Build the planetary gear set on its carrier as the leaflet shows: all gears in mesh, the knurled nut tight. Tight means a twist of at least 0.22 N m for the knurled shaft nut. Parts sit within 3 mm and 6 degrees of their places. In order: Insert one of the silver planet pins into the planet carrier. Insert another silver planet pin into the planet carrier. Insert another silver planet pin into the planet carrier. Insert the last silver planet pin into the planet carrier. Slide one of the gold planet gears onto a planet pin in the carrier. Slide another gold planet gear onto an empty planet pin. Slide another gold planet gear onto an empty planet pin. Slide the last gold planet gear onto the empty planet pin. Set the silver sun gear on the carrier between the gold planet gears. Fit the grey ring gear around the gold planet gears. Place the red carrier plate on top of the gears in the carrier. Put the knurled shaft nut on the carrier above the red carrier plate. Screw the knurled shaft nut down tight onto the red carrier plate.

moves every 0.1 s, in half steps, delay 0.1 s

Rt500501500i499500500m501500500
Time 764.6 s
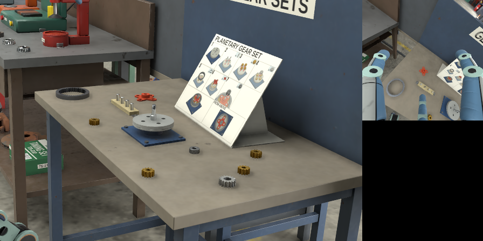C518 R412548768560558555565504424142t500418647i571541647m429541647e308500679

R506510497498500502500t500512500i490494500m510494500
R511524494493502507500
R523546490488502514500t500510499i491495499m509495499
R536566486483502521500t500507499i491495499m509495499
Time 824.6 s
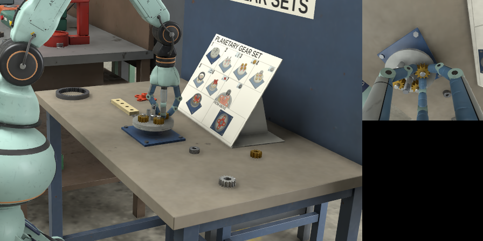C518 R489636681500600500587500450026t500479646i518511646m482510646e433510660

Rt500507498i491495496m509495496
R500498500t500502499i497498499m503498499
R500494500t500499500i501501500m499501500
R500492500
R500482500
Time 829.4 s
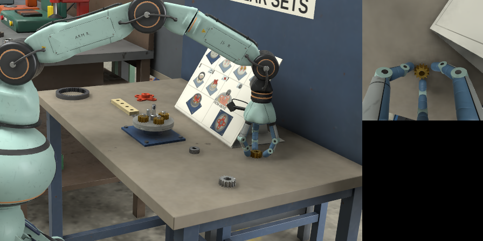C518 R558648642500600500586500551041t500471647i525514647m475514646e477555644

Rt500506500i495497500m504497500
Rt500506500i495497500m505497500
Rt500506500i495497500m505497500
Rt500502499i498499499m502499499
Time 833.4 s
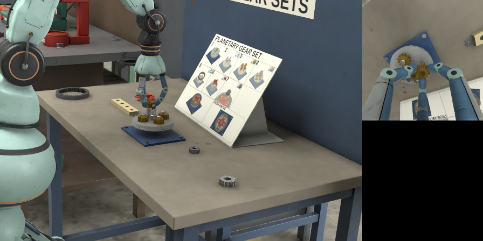C518 R477628684500600500549500587026t500479646i518510646m482511646e422504657

R500512500
R500516500
R500520500
R500522500
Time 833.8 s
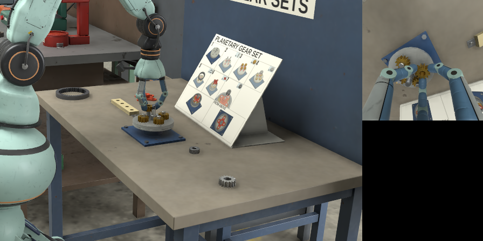C518 R477632684499600500550500587026t500479646i518510646m482511646e425505658

R500522500
R500516500
hold
hold
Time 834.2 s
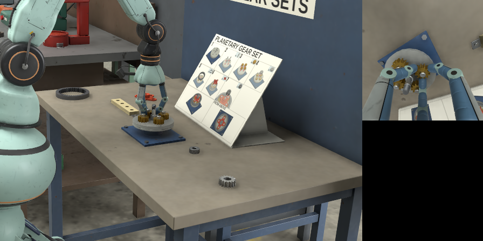C518 R477636684500600500550500587026t500479646i518510646m482511646e427506659

hold
Rt500506498i493495497m506496498
R500498500t500499500i499500500m501500500
R500496500t500498500i502501500m498501500
R500492500t500498500
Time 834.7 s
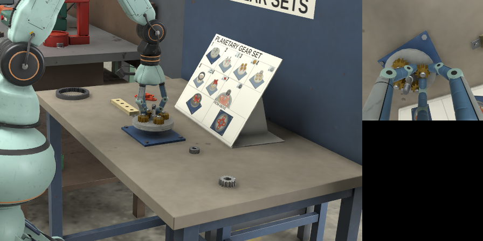C518 R477635684500600500550500587028t500477647i519510647m481511647e427506659

R500482500
R502470498i501501500
R508450487500502500500i501501500
R518436471
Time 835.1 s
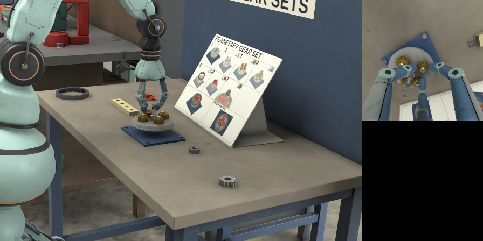C518 R477628683500600500550500587031t500476647i521512647m480512646e422504657

R532448447500504500500
R547470424500506500500t500499500m499501500
R556488413500506500500
R556496413498506500500
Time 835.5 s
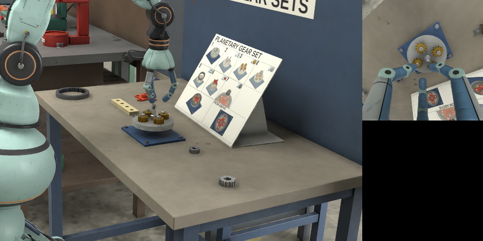C518 R487621668500600501553499585033t500475647i521512647m479512646e421503652

R554500413498506500500
R555500411498506500500
R556500413498506498500
R555502411498506498500
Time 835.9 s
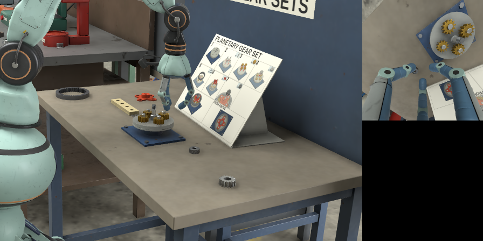C518 R499620649499600501557500582033t500475647i521512647m479513646e429506649

R555502411498506500500
R556502413498506500500
R558502412498506498500
R556502413500506498500
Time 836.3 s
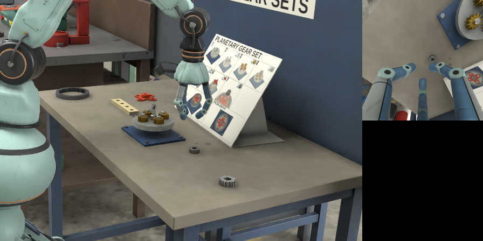C518 R511620630499600501561500580033t500475647i521512647m479513646e439511643

R553500411500506498500
R555500411498506498500
R556502413498506500500
R554506413498506500500
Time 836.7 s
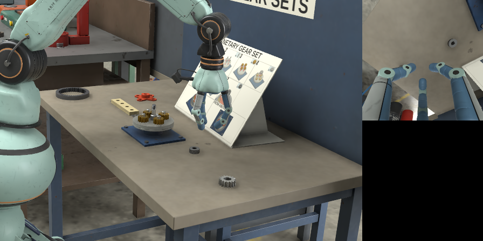C518 R523620611499600501564500577033t500475647i521512647m479513646e450518634

R552518415498506498500
R549532422500504498500
R539550437500504498500
R528564457
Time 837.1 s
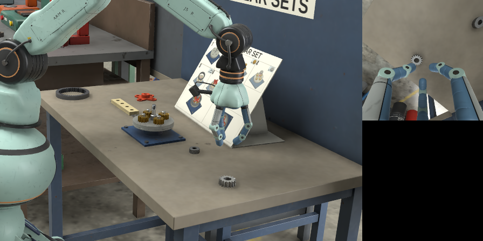C518 R533627594499600501567500574033t500475647i521512647m479513646e460530624

R515558480
R503542495
R498522502
hold
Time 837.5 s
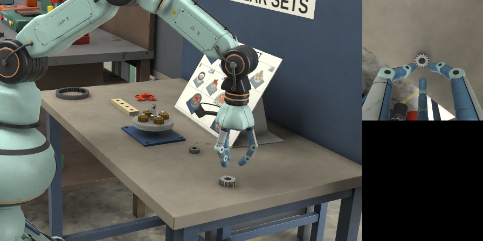C518 R535637591500600501567500574033t500475647i521512647m479513646e464535621

hold
R498504500500506500500t500494500i505503500m495503500
R498510500500514500500t500490500i509506500m491505500
R496520501500520500500
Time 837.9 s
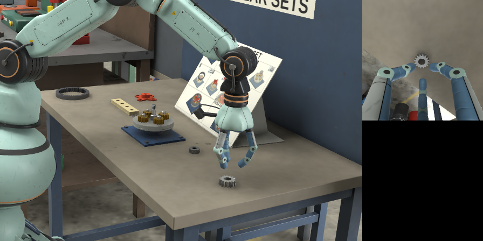C518 R535637591500600500571500571042t500470647i525514647m475515646e464535622

R494526501500520500500
R494532499498516500500
R496534499498510500500
R500534500
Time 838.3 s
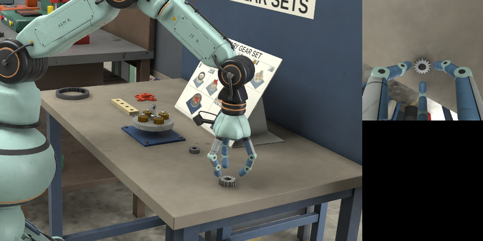C518 R534644591500600500579501562053t500465647i530518647m470518646e465537621

R500530500
R500518500
hold
hold
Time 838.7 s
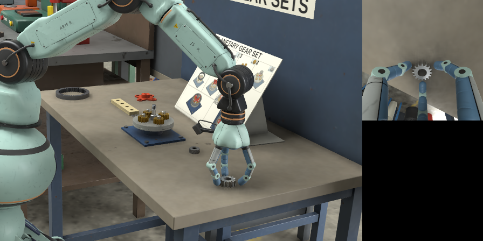C518 R534648591500600499579501562054t500465647i530518647m470518646e467539621

hold
Rt500506500i496497500m504498500
hold
Rt500506500i495497500m504498500
Rt500506500i495497500m504498500
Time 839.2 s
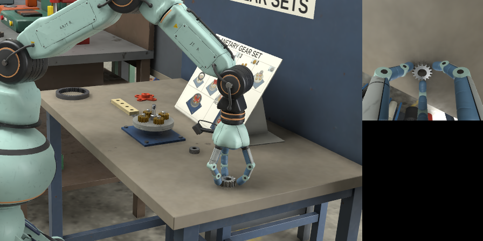C518 R534648591500600499579501562044t500471647i526515647m473516646e466539621

Rt500506500i495497500m504498500
Rt500501500i495497500m504497500
Rt500503499i497499499m502498499
Rt500506497i493496497m506496497
Rt500510496i490494495m510494496
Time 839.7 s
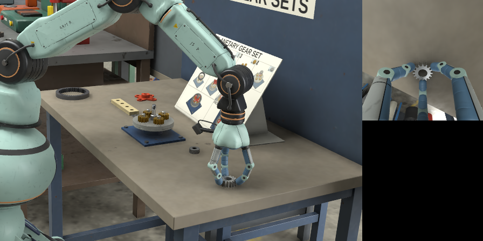C518 R534648591500600499579501562040t500473647i524513647m475515647e466539621

Rt500510496i489494495m512493495
R500490500
R500472500
R500446502
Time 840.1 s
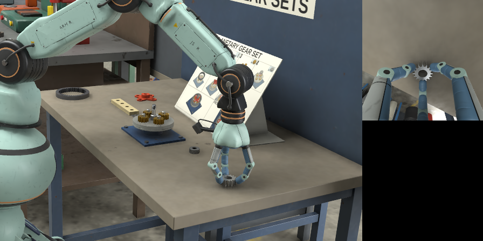C518 R534646591500600500579501562037t500475646i523513646m475515646e466538621

R499420504
R490408514
R480404529
R469418551500498500500
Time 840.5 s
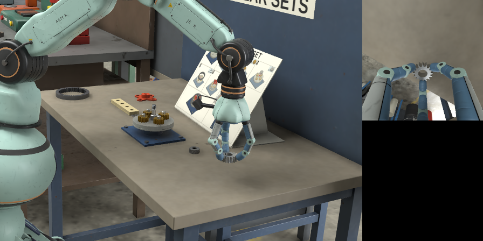C518 R532630594500600499579500562037t500475646i523513646m475515646e461531623

R458440569
R450462582500496502500
R447482589502496502500
R445494591502496502500
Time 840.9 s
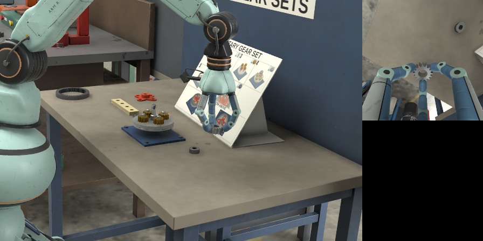C518 R521618612500600499577500564037t500475646i523513646m475515646e447516635

R445498593500496502500
R445500593500496500500
R443500593502496500500
R445498591502496502500
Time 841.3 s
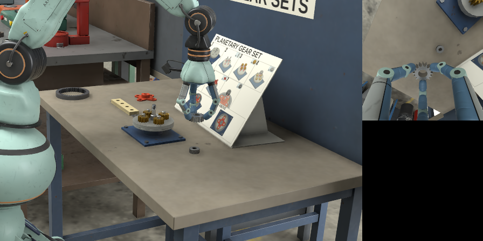C518 R509618632501600499575500566037t500475646i523513646m475515646e436509644

R445498591500494502500
R443500593
R443500592502496502500
R445500591502496502500
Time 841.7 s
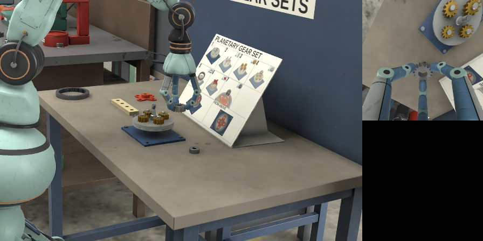C518 R497618652500600499573500568037t500475646i523513646m475515646e426505650

R445500593502496500500i489496496m511492496
R447500589502496500500
R448504587502496502500
R459510567
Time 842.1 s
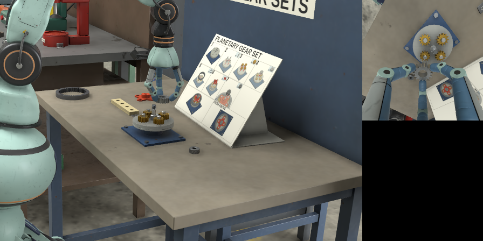C518 R484618671501600499571500571037t500475646i522514646m474515646e419502653

R477518538502498502500
R492518517
R499510506
hold
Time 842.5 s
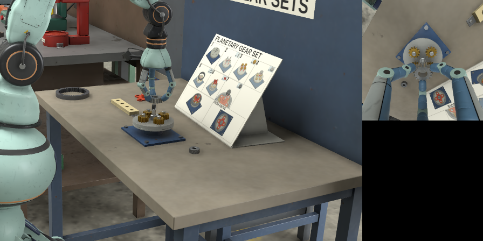C518 R482621677500600500570500571037t500475646i522514646m474515646e419503654

hold
hold
R496510499i490494496m512493495
R494522499
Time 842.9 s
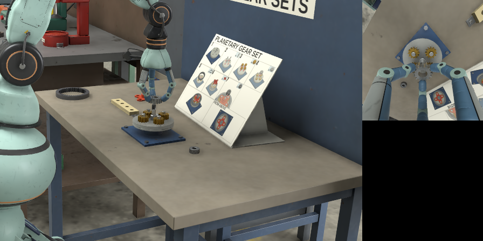C518 R481622676500600500570500571037t500475646i522514646m474515646e420503654

R496534499
R500540500
R500532500
R498520500
